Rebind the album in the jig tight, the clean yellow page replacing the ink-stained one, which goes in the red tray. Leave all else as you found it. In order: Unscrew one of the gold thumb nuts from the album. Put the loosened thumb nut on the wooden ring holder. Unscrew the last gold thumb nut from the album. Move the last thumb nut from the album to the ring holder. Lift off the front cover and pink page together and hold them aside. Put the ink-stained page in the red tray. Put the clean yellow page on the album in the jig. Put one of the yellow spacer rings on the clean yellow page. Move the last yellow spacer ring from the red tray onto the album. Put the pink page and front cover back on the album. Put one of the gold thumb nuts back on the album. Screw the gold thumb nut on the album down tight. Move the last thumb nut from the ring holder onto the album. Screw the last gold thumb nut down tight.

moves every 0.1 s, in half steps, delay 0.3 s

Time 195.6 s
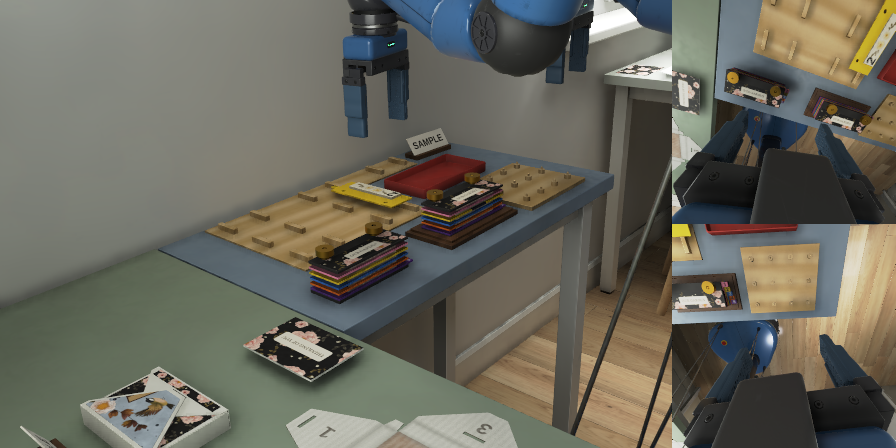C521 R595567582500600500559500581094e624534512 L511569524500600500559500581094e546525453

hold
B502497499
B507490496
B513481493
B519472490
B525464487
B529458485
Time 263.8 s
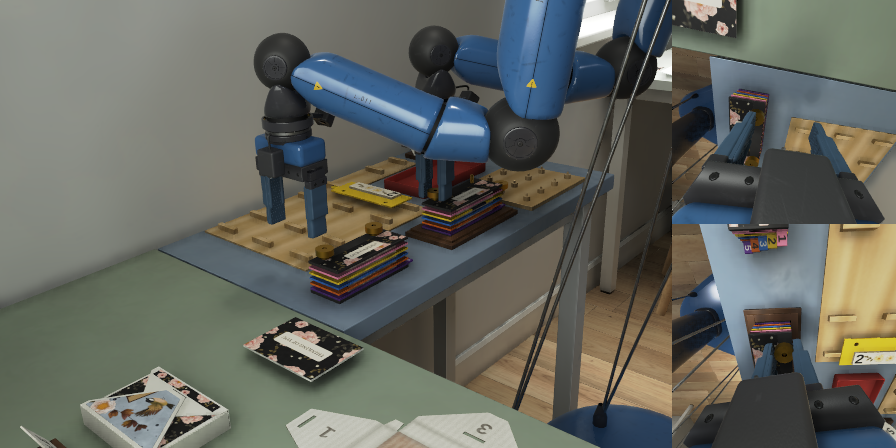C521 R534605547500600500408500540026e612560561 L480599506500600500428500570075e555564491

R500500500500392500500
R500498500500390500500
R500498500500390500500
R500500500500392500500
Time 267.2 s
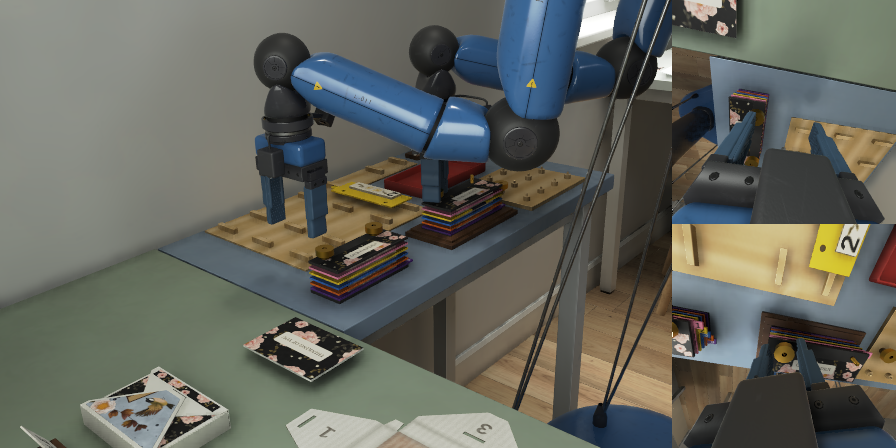C521 R534605547500600500555500583035e612560561 L480599506500600500428500570075e555564491

R500498500498610501500
R500498500500610500500
R500500500500608500500
R502500499500608500500
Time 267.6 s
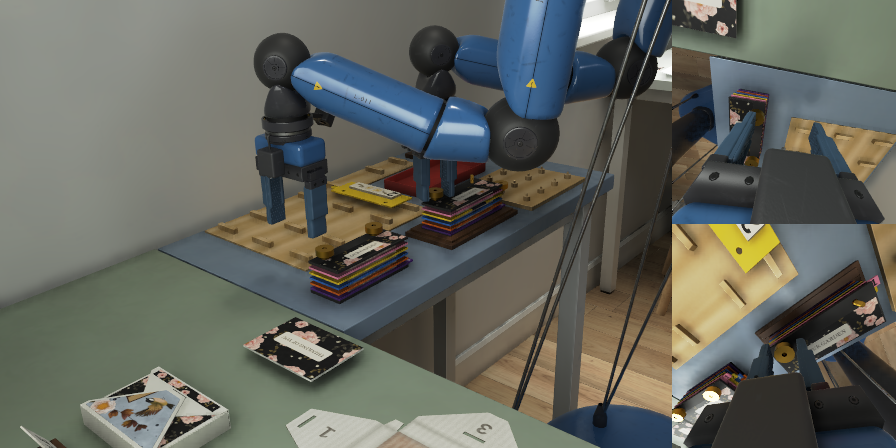C521 R534605547500600500599500515035e612560562 L480599506500600500428500570075e555564491

R502500499500610500500
R500500500500610500500
R500500500500602500500
R500498500500562500500
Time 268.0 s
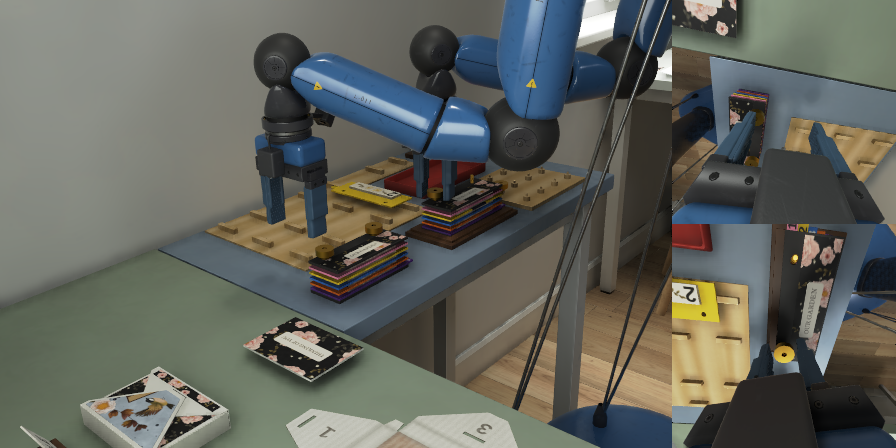C521 R534605547500600500577500436035e612560561 L480599506500600500428500570075e555564491

R500498500500520500500
hold
R500500500500500500465
hold
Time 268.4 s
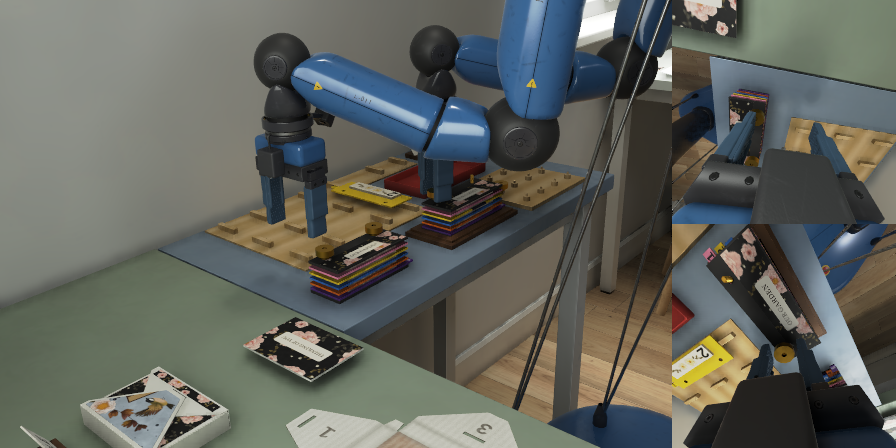C521 R534605547500600500538500408035e612560561 L480599506500600500428500570075e555564491

hold
hold
hold
hold
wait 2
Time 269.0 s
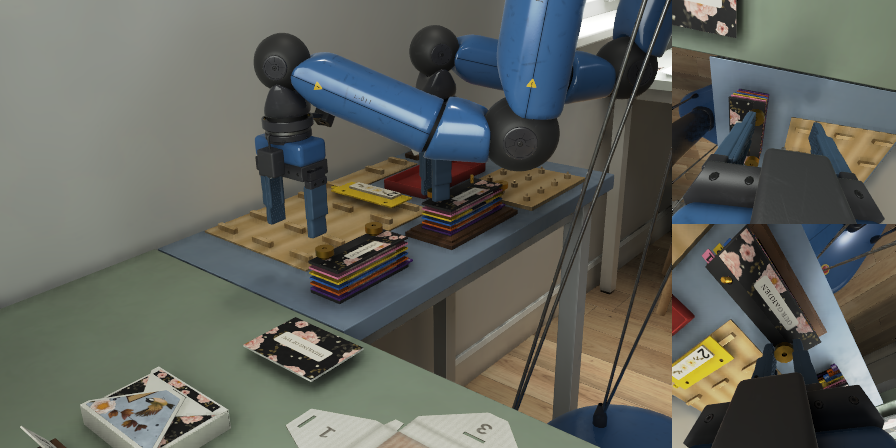C521 R534605547500600500538500408025e612560561 L480599506500600500428500570075e555564491

R500500500500452500500
R500500500500406500500
R500500500500392500500
R500500500500392500500
R500500500500392500500
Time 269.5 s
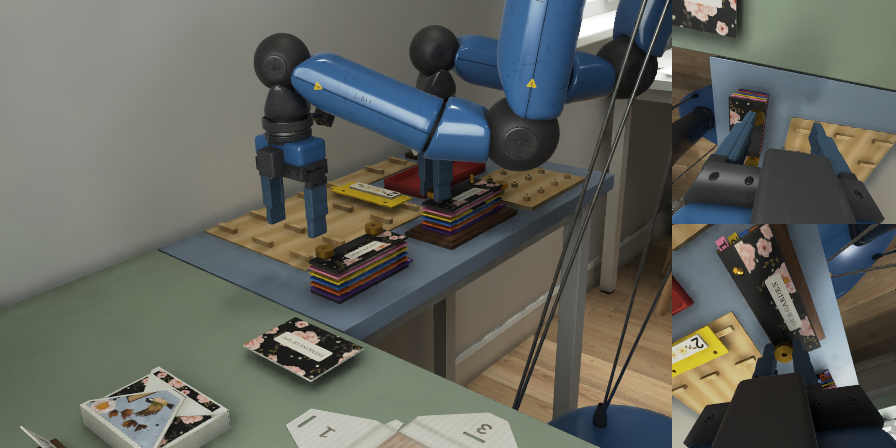C521 R534605547500600500568500427025e612560561 L480599506500600500428500570075e555564491

R500500500500392500500
R500500500500392500500
R500500500500390500500
R500500500500390500500
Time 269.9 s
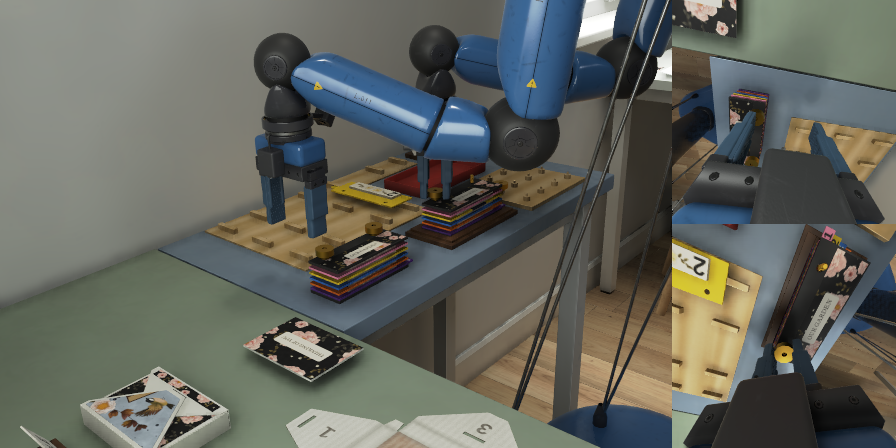C521 R534605547500600500600500501025e612560561 L480599506500600500428500570075e555564491

R500500500500392500500
R500500500500392500500
R500500500500390500500
R500500500500390500500
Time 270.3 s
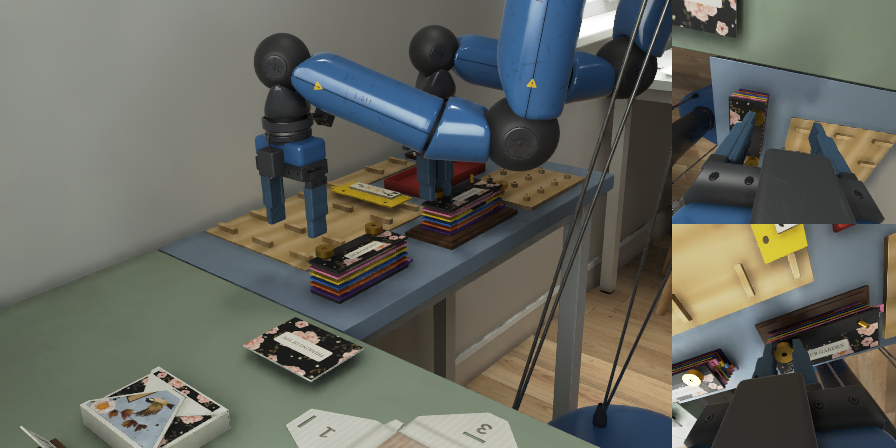C521 R534605547500600500566500575025e612560561 L480599506500600500428500570075e555564491

R500500500500392500500
R500500500500390500500
R500500500500390500500
R500500500500392500500
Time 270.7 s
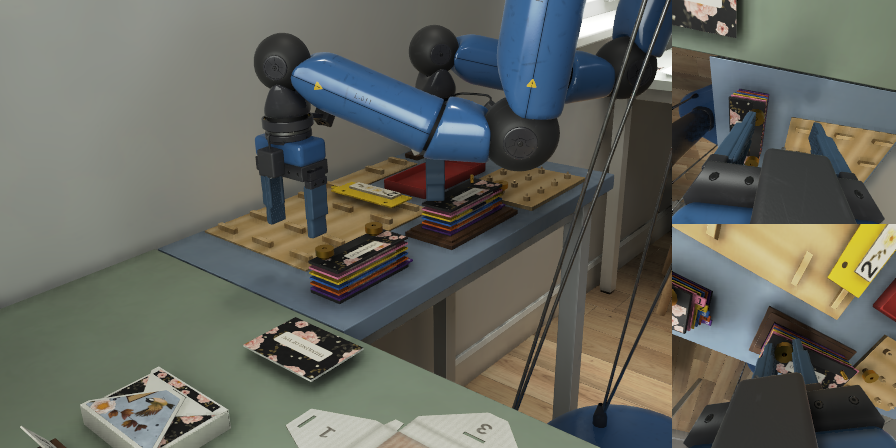C521 R534605547500600500489500599025e612560561 L480599506500600500428500570075e555564491

R500500500500392500500
R500500500500390500500
R500500500500390500500
R500500500500390500500
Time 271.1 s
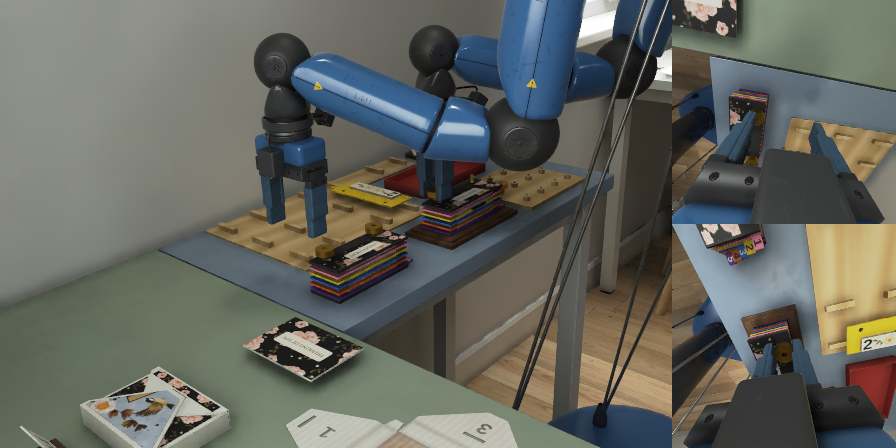C521 R534605547500600500419500558025e612560561 L480599506500600500428500570075e555564491

R500500500500392500500
R500500500500392500500
R500500500500390500500
R500500500500390500500
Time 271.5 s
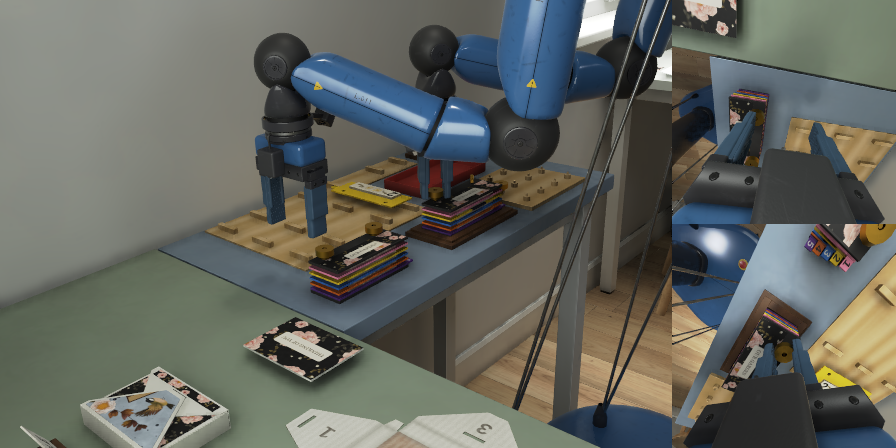C521 R534605547500600500402500479025e612560561 L480599506500600500428500570075e555564491

R500500500500392500500
R500500500500392500500
R501498502500398500500
R501496502500438500500
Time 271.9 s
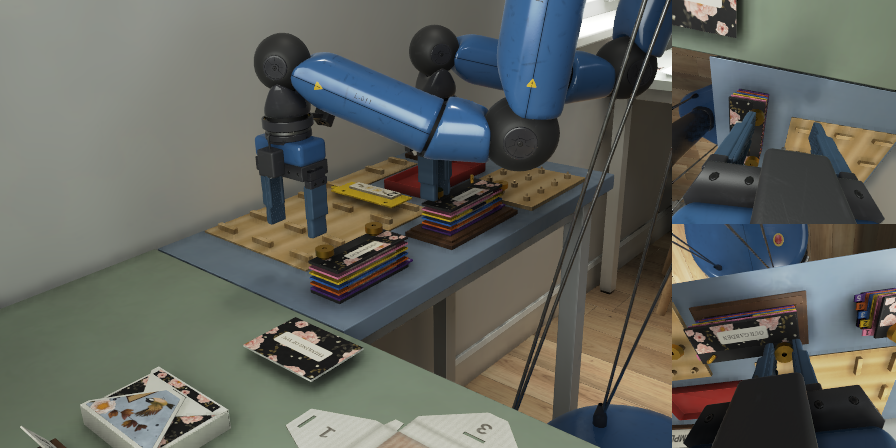C521 R534605547500600500450500413024e612560561 L480599506500600500428500570075e555564491

R500492500500478500500
hold
hold
hold
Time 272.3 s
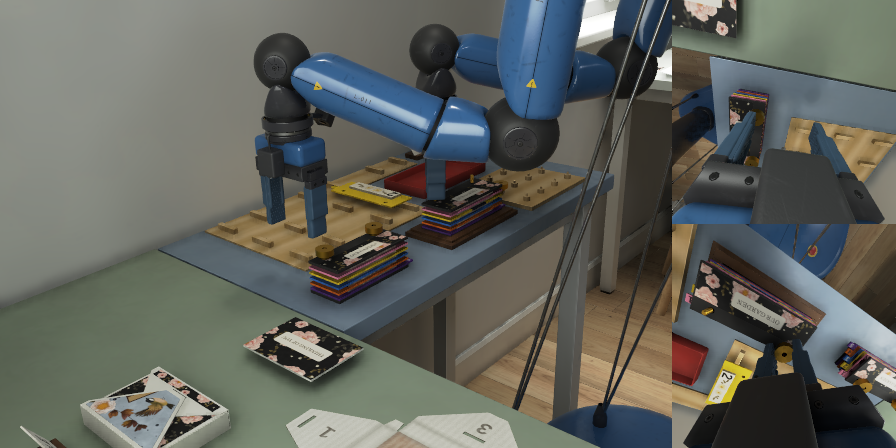C521 R534604547500600500498500400024e612560561 L480599506500600500428500570075e555564491

R502488499500518500500
R503478501500534500500
R506484510500538500500
R513496527500538500500
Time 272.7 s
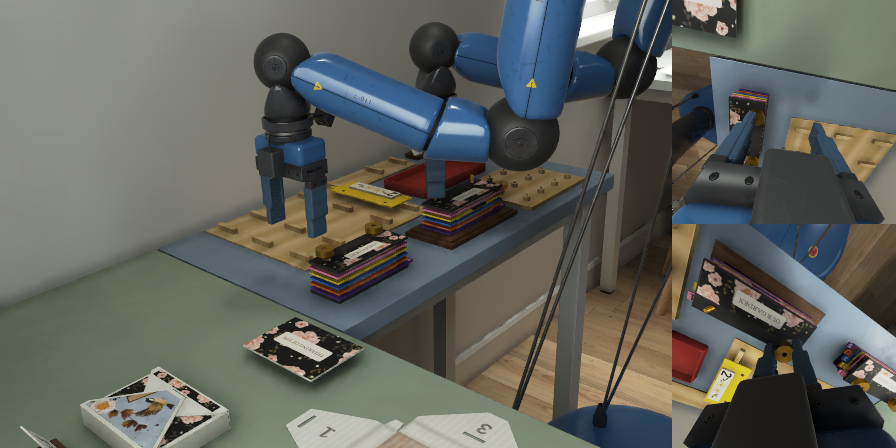C521 R534603547500600500492500400024e612560561 L480599506500600500428500570075e555564491

R527506551500538500500
R539512572500536500500
R546516584500536500500
R548518590500538500500
